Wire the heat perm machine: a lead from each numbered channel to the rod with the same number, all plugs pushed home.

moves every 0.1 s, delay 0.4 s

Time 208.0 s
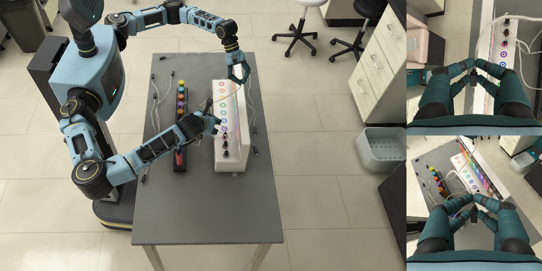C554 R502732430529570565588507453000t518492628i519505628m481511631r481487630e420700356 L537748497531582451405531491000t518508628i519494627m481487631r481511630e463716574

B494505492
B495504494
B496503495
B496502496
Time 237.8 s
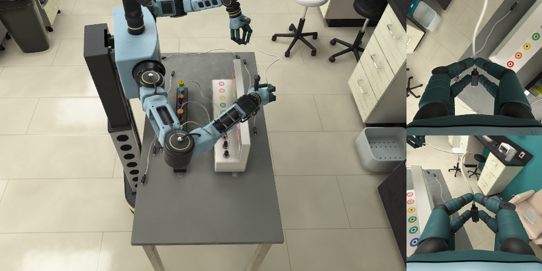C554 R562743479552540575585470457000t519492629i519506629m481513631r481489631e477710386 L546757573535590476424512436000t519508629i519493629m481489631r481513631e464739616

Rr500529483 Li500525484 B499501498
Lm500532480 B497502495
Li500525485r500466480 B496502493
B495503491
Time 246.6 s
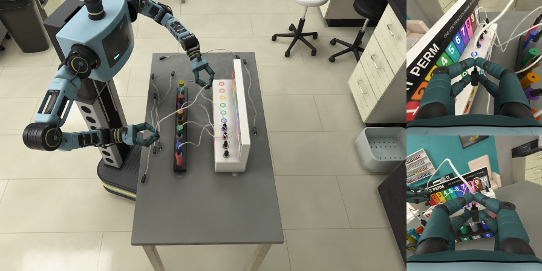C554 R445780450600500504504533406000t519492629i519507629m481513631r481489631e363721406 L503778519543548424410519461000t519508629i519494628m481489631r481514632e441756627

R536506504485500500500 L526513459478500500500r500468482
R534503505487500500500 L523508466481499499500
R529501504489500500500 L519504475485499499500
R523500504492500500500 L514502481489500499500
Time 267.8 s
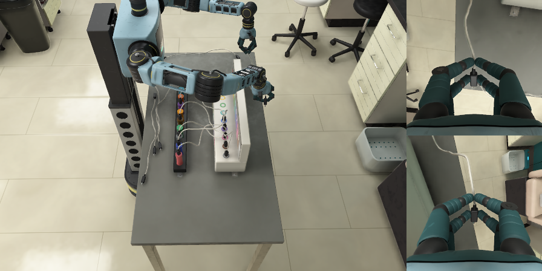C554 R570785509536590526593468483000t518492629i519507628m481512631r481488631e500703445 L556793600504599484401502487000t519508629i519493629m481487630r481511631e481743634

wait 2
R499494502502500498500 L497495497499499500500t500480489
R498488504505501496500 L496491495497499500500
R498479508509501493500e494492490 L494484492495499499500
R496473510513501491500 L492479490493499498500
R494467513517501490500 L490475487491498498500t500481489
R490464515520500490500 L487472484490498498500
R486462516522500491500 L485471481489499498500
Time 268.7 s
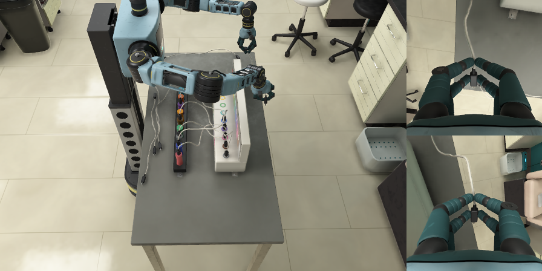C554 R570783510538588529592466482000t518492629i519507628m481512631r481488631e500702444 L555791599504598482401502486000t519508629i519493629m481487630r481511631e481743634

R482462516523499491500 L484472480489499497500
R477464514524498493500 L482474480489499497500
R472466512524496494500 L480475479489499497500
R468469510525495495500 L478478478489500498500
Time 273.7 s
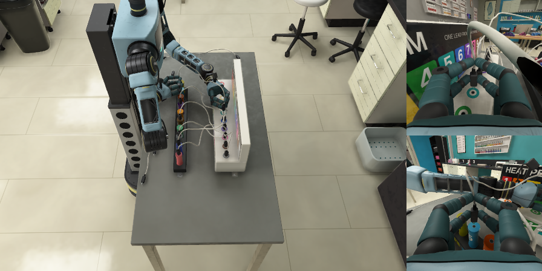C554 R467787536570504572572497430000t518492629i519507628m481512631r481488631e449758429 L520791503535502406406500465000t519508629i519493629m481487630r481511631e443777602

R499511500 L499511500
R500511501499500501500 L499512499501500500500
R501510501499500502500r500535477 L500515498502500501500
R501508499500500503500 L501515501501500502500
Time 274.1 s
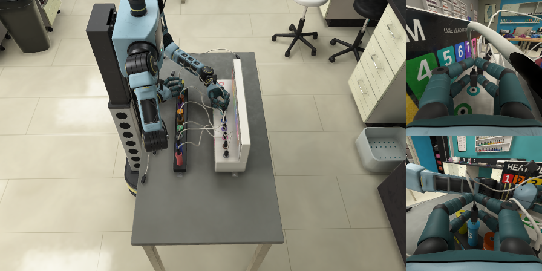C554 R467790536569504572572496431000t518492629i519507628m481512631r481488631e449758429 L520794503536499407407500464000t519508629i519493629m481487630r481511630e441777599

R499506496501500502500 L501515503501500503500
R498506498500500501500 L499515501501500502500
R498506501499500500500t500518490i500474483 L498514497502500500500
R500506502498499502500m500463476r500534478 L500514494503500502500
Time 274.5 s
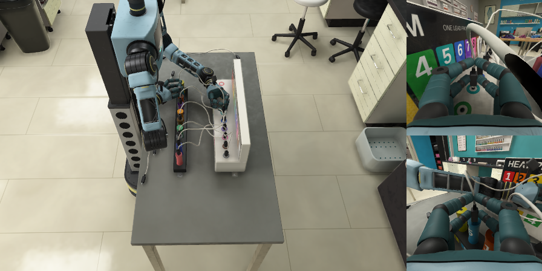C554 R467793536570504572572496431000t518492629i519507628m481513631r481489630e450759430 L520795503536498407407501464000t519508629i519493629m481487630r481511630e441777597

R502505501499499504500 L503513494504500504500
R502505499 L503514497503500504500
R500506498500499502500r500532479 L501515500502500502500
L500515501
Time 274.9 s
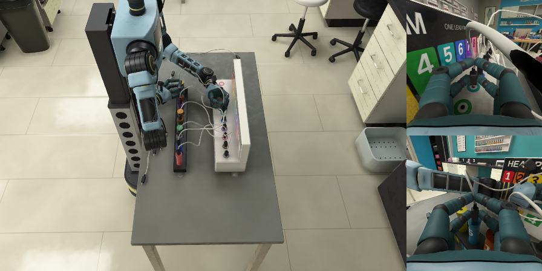C554 R467793537570504571571496430000t518492629i519507628m481513632r481489630e449759430 L520796504536497407407500464000t519508629i519493629m481487630r481511630e441777597

Ri500475484
Rt501517490
hold
hold
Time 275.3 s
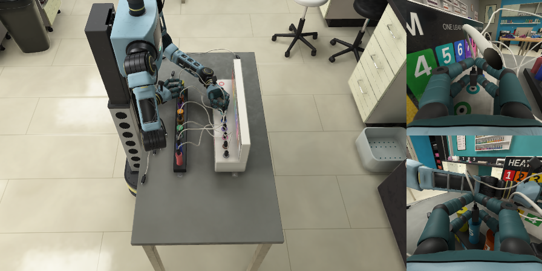C554 R467793537570505572572497430000t518492629i519507628m481514632r481490630e449759430 L520796503536498407407500464000t519508629i519493629m481487630r481511630e441777597

L501509499
L501503499
L501497499501501501500
R500506499500500502500 L501492499e504498509
L500489499
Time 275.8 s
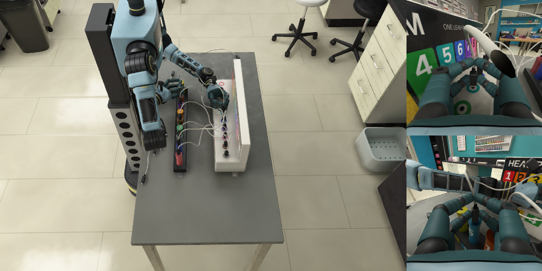C554 R467793537570504572572496430000t518492629i519507628m481514632r481490630e449759430 L520796503536498407407500464000t519508629i519493629m481487630r481511630e441777597

L500487500500500500500
L500491501
hold
hold
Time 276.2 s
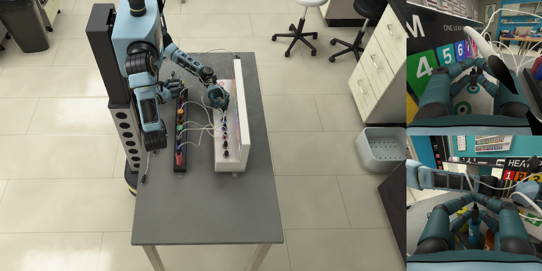C554 R467793536569505572572497431000t518492629i519507628m481513632r481489631e449759430 L520795503536499407407500464000t519508629i519493629m481487630r481511631e441777599

Rm500463477 L500500501
L500501501
hold
L500501500
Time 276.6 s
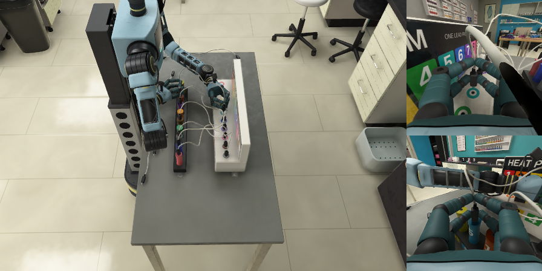C554 R467793536570505572572497430000t518492629i519507628m481513632r481489631e449759430 L520792503536499407407500464000t519508629i519493629m481487630r481511631e442777601

hold
hold
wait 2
L501500501
hold
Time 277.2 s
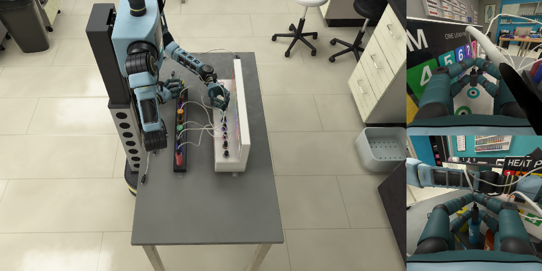C554 R467793536570505572572497430000t518492629i519507628m481513632r481489631e449759430 L520792503536499407407500464000t519508629i519493629m481487630r481511631e442777601

hold
L500501501
L500501501
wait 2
L499501502502500500500
L499503502505500500500
L499505503
L499506502504500499500
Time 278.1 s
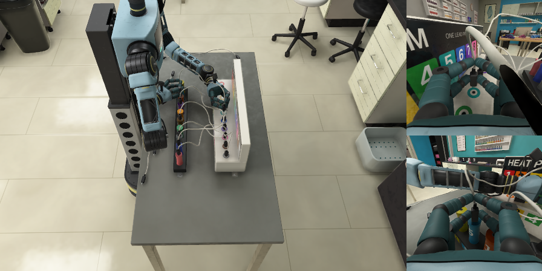C554 R467793536570505572572497430000t518492629i519507628m481513632r481489631e449759430 L520792503536499407407500464000t519508629i519493629m481487630r481511631e442777601

L499507501
L500507501501500500500
L500509501
L500511500
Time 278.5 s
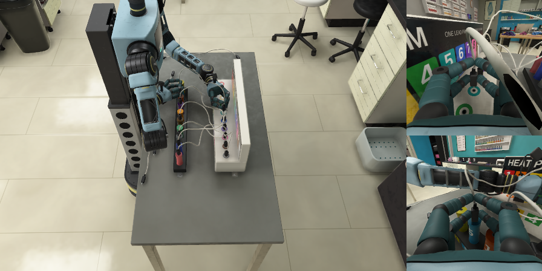C554 R467793536570505572572497430000t518492629i519507628m481513632r481489631e449759430 L520793503536503407407501464000t519508629i519493629m481487630r481511631e443776603

L500511499
L501511499501500501500r500465476
L501508502i500528481m500535478
L501506504500500502500
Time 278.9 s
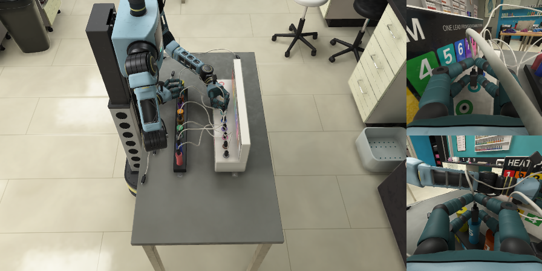C554 R467793536570505572572497430000t518492629i519507628m481513632r481489631e449759430 L520795504536504407407502464000t519508629i519493629m481487630r481511631e443776602

L499505503500500500500
L498505501501500499500
L499505499502500500500
L501505499502500502500r500465477
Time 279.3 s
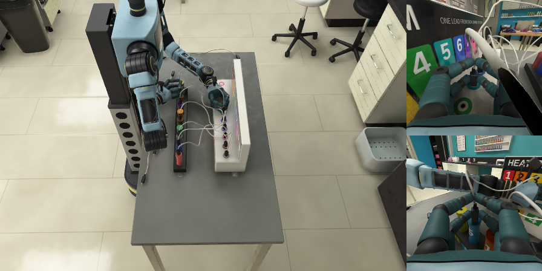C554 R467793536570504572572497430000t518492629i519507628m481513632r481489631e449759430 L520797503535504407406502465000t519508629i519493629m481487630r481511631e443777600

L501505500
L500505502
Rm500463477r500532479 L499505503500500500500
hold
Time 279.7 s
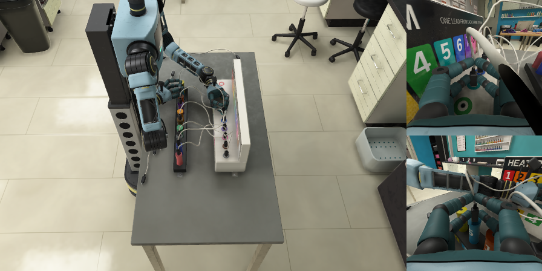C554 R467793536570504572572497430000t518492629i519507628m481513632r481489631e449759431 L520797503536504407407502465000t519508629i519493629m481487631r481511631e443777600

hold
Lt500482490
hold
hold
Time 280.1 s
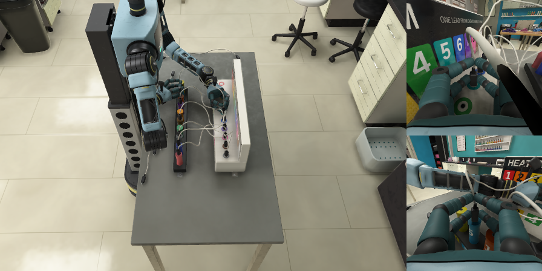C554 R467793536570504572572497430000t518492629i519507628m481513632r481489631e449759430 L520797503535505407406501465000t519508629i519493629m481487631r481511631e443777601

R499504499t500515492i500478487m500467480r500529482 L500504502t500484491i500525484m500532481r500469480
R499503499t500505497i500491495m500481490r500516491 L500503502t500496497i500510494m500517491r500484491
Rt500493502i500506502m500499498r500498499 Lt500509502i500492501m500499499r500503499
Rt501488502i500512503m500506499r500492500 Lt500514502i500485502m500492500r500511500
R499503500t501487503i500514504m500506500r500491501 L499502502t500515503i500483503m500491501r500512501
R499500500t500492501i500510502m500506500r500492500 L499499502t500509502i500488502m500491501r500510501
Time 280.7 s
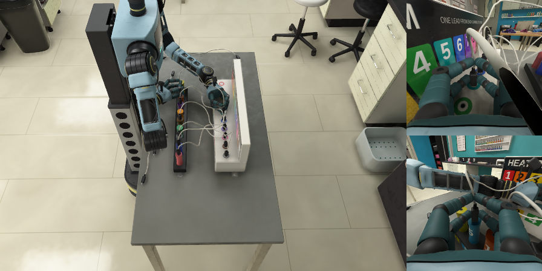C554 R467793536570504572572497430000t518492629i519507628m481513632r481489631e449759430 L520798503535504407406502465000t519508629i519493629m481487631r481511631e443777600

R496498498t500498500m500503500r500497500 L495497508501500500500t500503501i500495501m500496501r500504501
R493498494i500501500m500501500 L492495517502500501500t500499500i500499500m500499500
R488497489t500501500 L488491530504500502500r500499500
R485495486e497491490 L485487540507500503500e495487553
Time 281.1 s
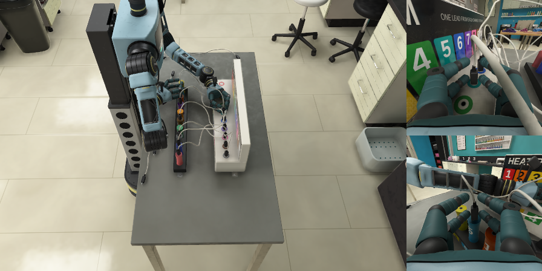C554 R467794536570506572572498431017t519482631i519516630m481517631r481483631e449759430 L520798503535505407406501465021t519520631i519482630m481481631r481519631e443777601

R481491483499500501500e496488487 L480482549512500504500e503475573
R479487480 L477478555516500506500e509462582
R478486479498500501500 L477476558519500508500e507456577
R478485478498500502500 L480477558521500509500
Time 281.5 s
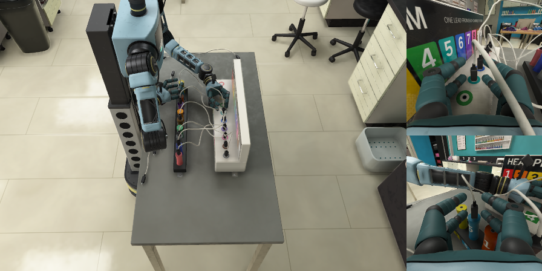C554 R465793534569506572572498431024t519480631i519520631m481520631r481480631e448758429 L519797508535507407407501464028t519522631i519477631m481477631r481523632e441776606

R477485477498500502500 L485480555522500509500
R477486477498500502500 L491483553523501508500
R478487478498500502500 L497487549523503506500
R480488480498500503500 L500489545523506503500
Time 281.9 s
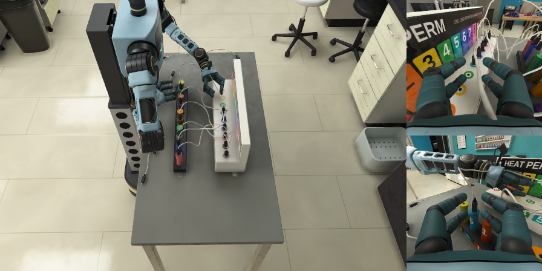C554 R459789528569508572572497431024t519480631i519520631m481520631r481480631e446753424 L512791525535525410407501464028t519522631i519478631m481477631r481522631e443766631

R483490485499499503500e489480488 L502492537520510498500
R487493490500498503500e491484491 L503494528516515493500
R489496495501497503500e493488493 L505496522513518490500
R490498498501497503500e497493496 L506497519511519489500
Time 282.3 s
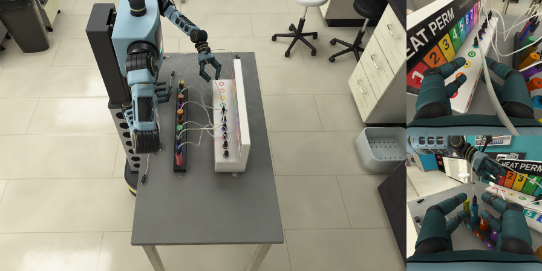C554 R451785520569512572572497431024t519480631i519520631m481520631r481480631e443746418 L508786543530550419406502466028t519522631i519478631m481478631r481522631e442753646

R491499500501497504500 L508497518511520489500
R491500502501497504500 L509497518510520489500
R491501504501497504500 L510497518510521489500
R492502505502497504500 L511497519509521489500
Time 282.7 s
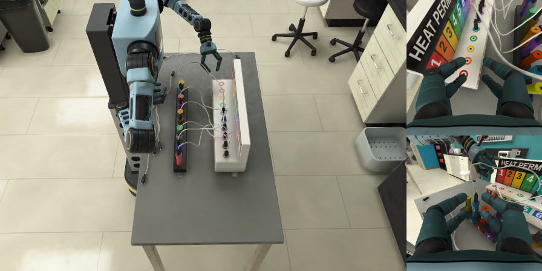C554 R447782516567515573574500432024t519480631i519520631m481520631r481480631e440740415 L509784554523564427403512481028t519522631i519478631m481478631r481522631e446744652

R492502506502497505500 L511498519509521488500
R493503507501496505500 L512498519508521488500
R493503508501496505500 L513498519508521489500
R493503509501496504500 L513499520508521489500
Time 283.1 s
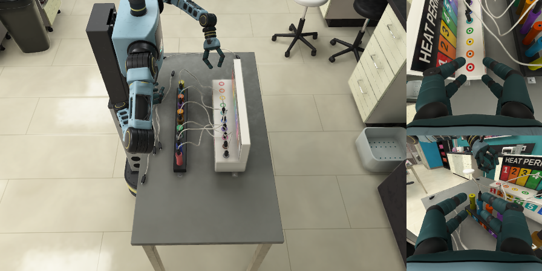C554 R444782517564517575576504435024t519480631i519520631m481520631r481480631e439739414 L512783560515570430404526505028t519522631i519478631m481478631r481522631e450741653

R494504509501497505500 L514499521508521489500
R494504510501497505500 L514500521508521489500
R495505511501497505500 L514500521508521489500
R496505512501496505500 L514501522508522490500
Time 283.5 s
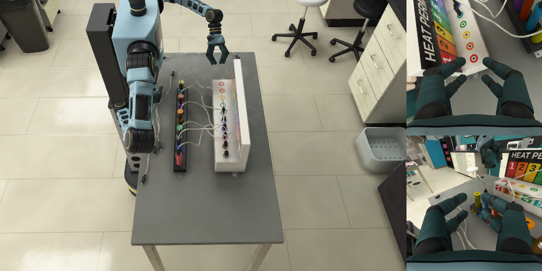C554 R441783519560519578578509438024t519480631i519520631m481520631r481480631e440740415 L516782566508575434412537531028t519522631i519478631m481478631r481522631e454740652

R496505512501496505500 L514502523508522490500
R497505512501496505500 L515503523508522490500
R497504513501496505500 L515503523508522490500
R498505513501497505500 L515503523508522490500
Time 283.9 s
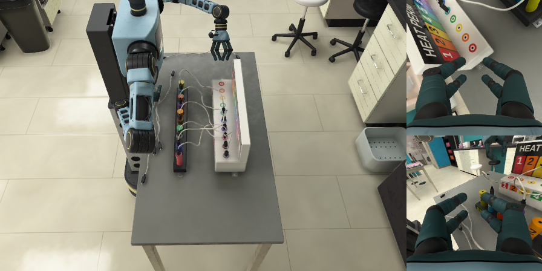C554 R440784523556521580579514441024t519480631i519520631m481520631r481480631e440742416 L521782574502580440427543554028t519522631i519478631m481478631r481522631e457740651

R498505513501497506500 L515504523507522490500
R498505514501497506500 L515505523507522490500
R499505514501496506500 L515506523507522490500
R500505514501496505500 L515506523507522491500
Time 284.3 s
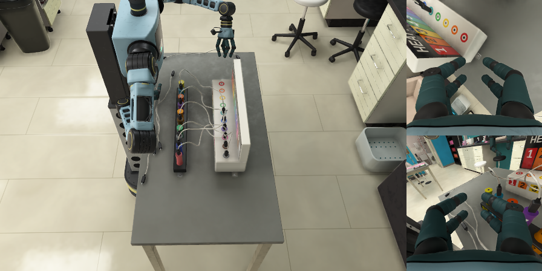C554 R439786527551523583581520444024t519480631i519520631m481520631r481480631e440745417 L526783581497585447449544574028t519522631i519478631m481478631r481522631e462740650

R500505514501496505500 L514506523508522491500
R501505514501496505500 L514507523508522491500
R501505515501497505500 L514508523507522491500
R501505515501497506500 L514509523507523491500
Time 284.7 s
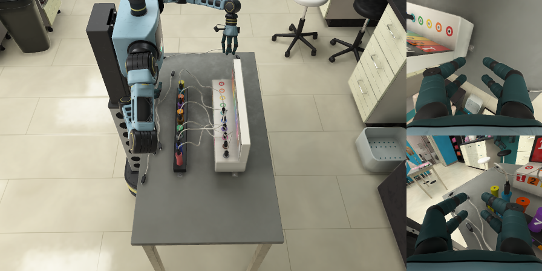C554 R439788531547525585581526448024t519480631i519520631m481520631r481480631e441747419 L531785589495589455474543587028t519522631i519478631m481478631r481522631e466740648

R502505516501497506500 L514509522507523491500
R502505516501496506500 L513510522507523492500
R502505516501496506500 L513510521507523492500
R503505516501497506500 L513511521507523492500
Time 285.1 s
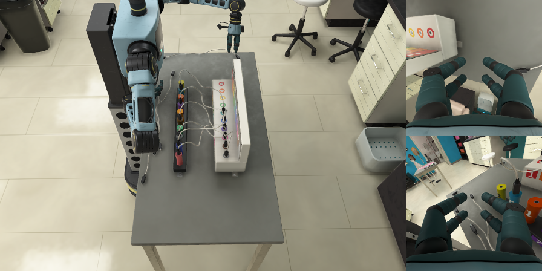C554 R439789536542527587582531451024t519480631i519520631m481520631r481480631e442750421 L536788597493593463502537593028t519522631i519478631m481478631r481522631e469739646

R503505516501497506500e509511511 L513512520507523492500
R503504517502498506500 L512513520507523493500
R503504518502498506500 L511514519507523493500
R503504518501499506500 L510515518507523493500
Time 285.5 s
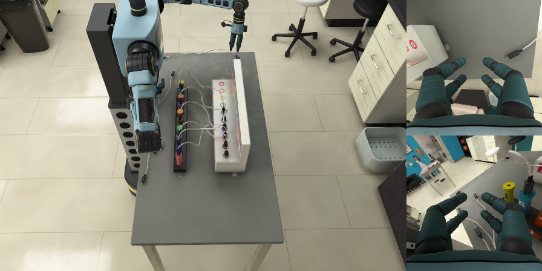C554 R440791542536528589581537455024t519480631i519520631m481520631r481480631e444754424 L541791605493596472529529591028t519522631i519478631m481478631r481522631e472739645

R503504519501499506500 L509516518507523493500
R502504520501499506500 L508516517507523493500
R502504521501500506500 L506517515507524494500
R501504521500500505500 L505519514507523494500
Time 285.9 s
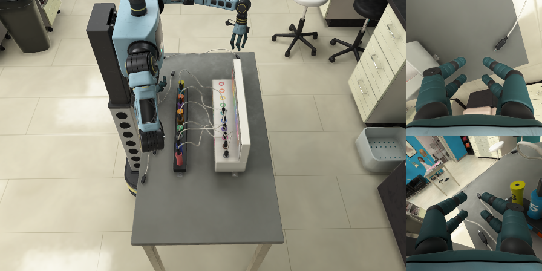C554 R441793548532529590579544458024t519480631i519520631m481520631r481480631e446757428 L545796612495598481554519582028t519522631i519478631m481478631r481522631e475739643

R500503520500501505500 L502522512506521495500
R499502517500501504500 L500523511505517496500
R499501511 L499517507504511497500
hold
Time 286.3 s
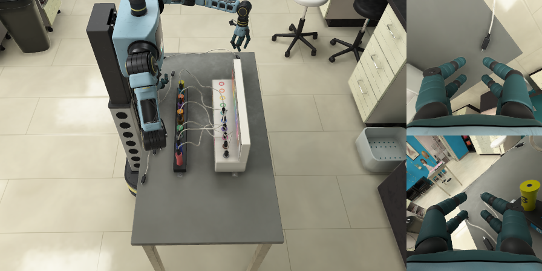C554 R442794554529530591577550459024t519480631i519520631m481520631r481480631e448762433 L549802618498599489575509565028t519522631i519478631m481478631r481522631e476739642

L499503501
hold
hold
hold
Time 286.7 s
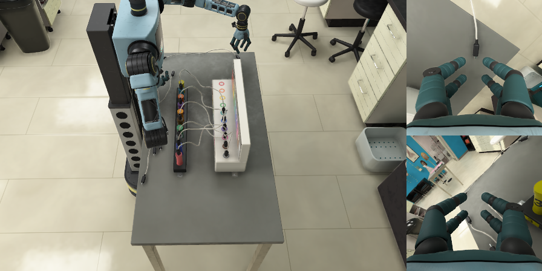C554 R443795561529531591574553458024t519480631i519520631m481520631r481480631e448766438 L549809622501600495588502548028t519522631i519478631m481478631r481522631e475740642

hold
L499499499
L498498498
hold
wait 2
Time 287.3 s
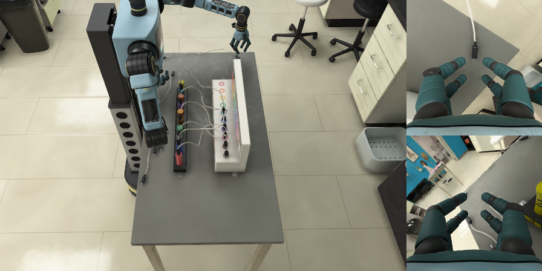C554 R443795561528531591573554458024t519480631i519520631m481520631r481480631e448766439 L549810622502600496588500547028t519522631i519478631m481478631r481522631e475740642

R499500500 L498507501500501500500
R499500501 L497513503
L497513503
hold
hold
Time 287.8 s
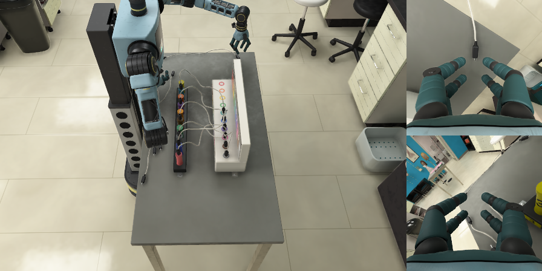C554 R442795561528531591574553458024t519480631i519520631m481520631r481480631e448766439 L549809622502600496588500547028t519522631i519478631m481478631r481522631e475740642

hold
hold
L498506504500502500500
L497514509500503500500
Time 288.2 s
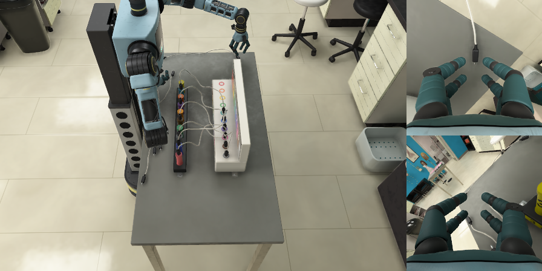C554 R443795561529531591573553458024t519480631i519520631m481520631r481480631e448766439 L549813623502600496589500546028t519522631i519478631m481478631r481522631e475741641

L494523514500504500500
L493528516
L493527514501502499500
L495522510
R499500499 L496514505
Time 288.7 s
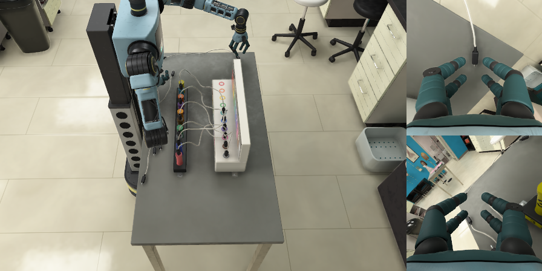C554 R442795561529531591573553458024t519480631i519520631m481520631r481480631e448766439 L548815624502600496589501545028t519522631i519478631m481478631r481522631e475742641

hold
L499502500500500500500
hold
hold
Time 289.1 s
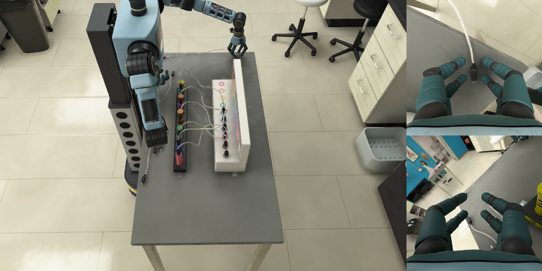C554 R442795561529531591573553458024t519480631i519520631m481520631r481480631e448766439 L547824629502600496591500542028t519522631i519478631m481478631r481522631e474744640

hold
Lt500501500i500501501
Le497508496
Le495514492
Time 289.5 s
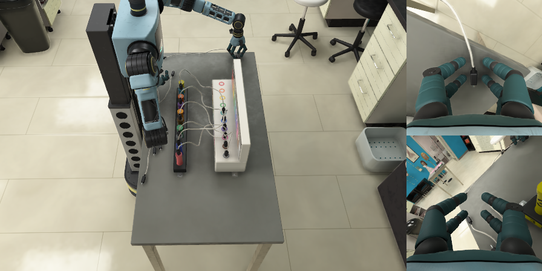C554 R442795561529531591574554458024t519480631i519520631m481520631r481480631e448766439 L546825630502600496591500542028t519522631i519478631m481478631r481522631e474745640

Le493519489
Li500501500e493520487
Le494518487
hold
hold
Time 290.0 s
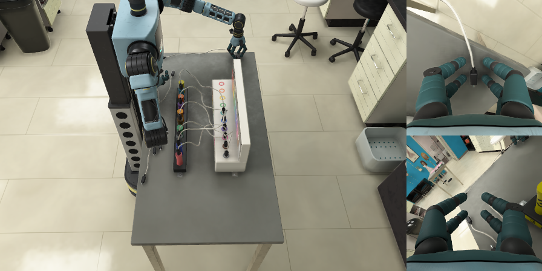C554 R442795561528531591574553458024t519480631i519520631m481520631r481480631e448766439 L546825630502600496591500542028t519522631i519478631m481478631r481522631e473746639

hold
Lt500499500
hold
hold
